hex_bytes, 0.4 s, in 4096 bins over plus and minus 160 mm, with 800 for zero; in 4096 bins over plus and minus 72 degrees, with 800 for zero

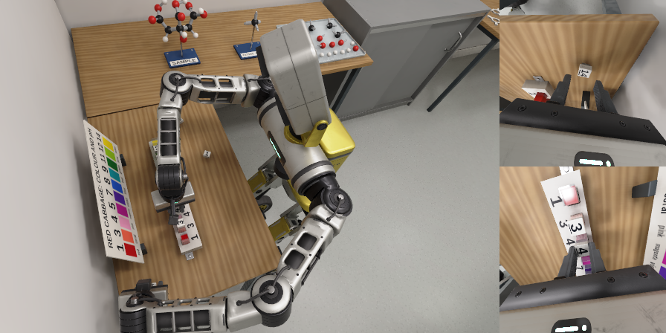R -116 864 363, 0 100 0, -92 0 -38, 23. L -163 899 143, -7 89 45, -99 0 -15, 44. Base. Camera 950, 11 84 53, 99 -13 0

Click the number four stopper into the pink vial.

7F98077BD800800800ACF8008008008008008009A6800800800
